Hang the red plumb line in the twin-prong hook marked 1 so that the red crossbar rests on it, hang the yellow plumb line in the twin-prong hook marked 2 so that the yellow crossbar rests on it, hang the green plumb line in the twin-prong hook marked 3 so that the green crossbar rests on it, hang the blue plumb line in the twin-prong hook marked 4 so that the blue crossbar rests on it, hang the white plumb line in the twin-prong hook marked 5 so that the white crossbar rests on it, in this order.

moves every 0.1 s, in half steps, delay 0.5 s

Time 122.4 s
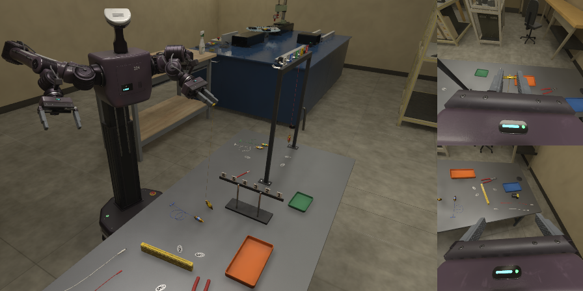C529 R357632509543561434433472431110e269584603 L500609532577546455449500414029e459592638

L492490543500502500500
L514490552500506500500
L529492565500508500500
L527490573500510500500e559494565
L519488578500510500500e548466580
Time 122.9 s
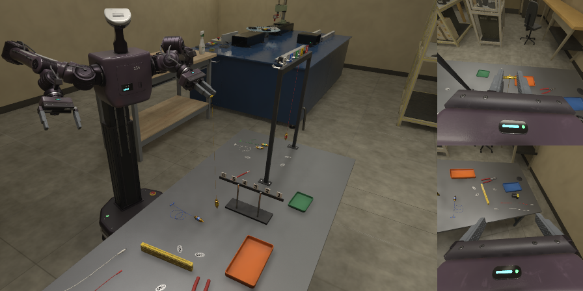C529 R357632509543562434433472431110e269584603 L496603537577545455449500414029e459589640

L507488584500510500500e539456587
L500490590501510503500e534466591
L502490595501508503500e530472596
L513490595502506501500e521470603
L527490593500506500500e513470606
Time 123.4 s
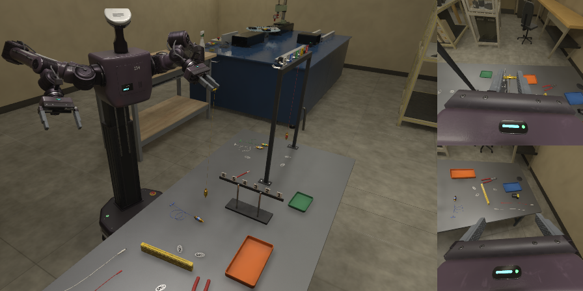C529 R357632509543562434434472431110e269583603 L501600553573545448442500418029e474587657

L543490586e506478603
L556490581499500502500e507498588
L567490573500498500500e512520573
L573490567500496500500e511528564
L578492562500496500500e508530556
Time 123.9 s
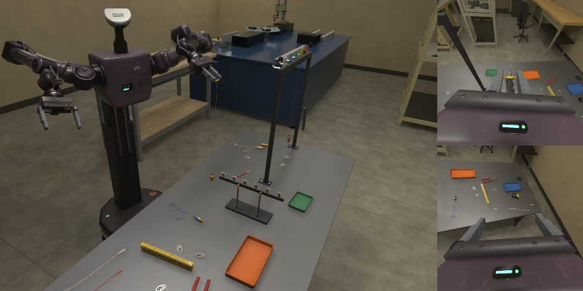C529 R357632509543562434434472431110e269584603 L504598578569545443436500423029e482578685

L575490559500496500500e504526550
L567490557500496500500
L559488556
L553488554498496499500
L548490556
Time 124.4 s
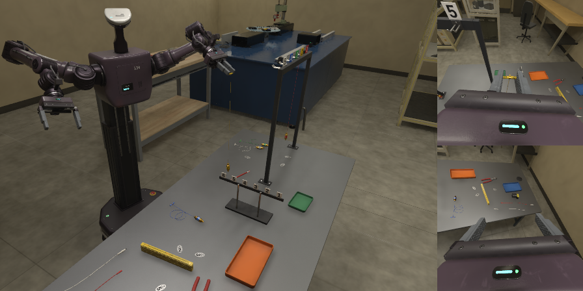C529 R357632509543562434434472431110e269584603 L520596595570545444438500422029e484581703

L545490557499496497500
L545490561
L547490566500496500500
L551488572500496500500
L557488575500496500500e489514535
